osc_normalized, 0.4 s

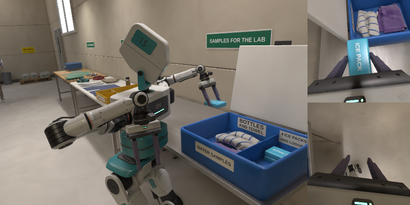R 309 -313 212, 18 -11 -98, -54 -84 0, 69. L 237 565 214, 45 -13 -88, -36 -93 -5, 86. Base. Camera 799 -906 687, -58 77 -28, 81 58 -7

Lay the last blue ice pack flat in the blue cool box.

[0.000, 0.000, 0.000, 0.000, 0.000, 0.000, -0.08, 0.312, -0.375, 0.041, -0.015, 0.035, 0.005, -0.22, 0.000, 0.000, 0.000]
